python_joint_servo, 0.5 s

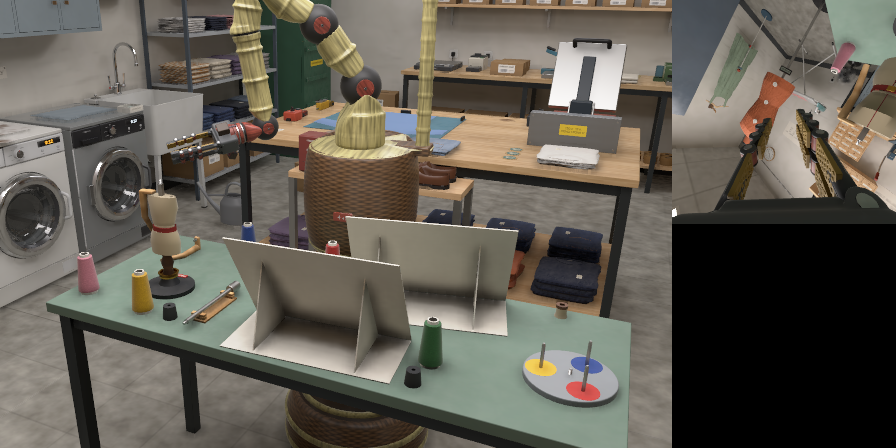R joints 60 36 13 141 -11 -89 -34, 357 -470 352, 64 -75 -19, 58 62 -52, 40. Torso joints 371. Base. Camera 1934 560 805, -89 -30 -35, -32 95 1
arm.servo_j([1.054, 0.622, 0.234, 2.453, -0.185, -1.551, -0.594])
arm.gripper.move(0.040)
torso.move(0.371)
base.move(0.000, 0.000, 0.000)

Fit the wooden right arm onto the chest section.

arm.servo_j([1.172, 0.653, 0.271, 2.420, -0.372, -1.558, -0.987])
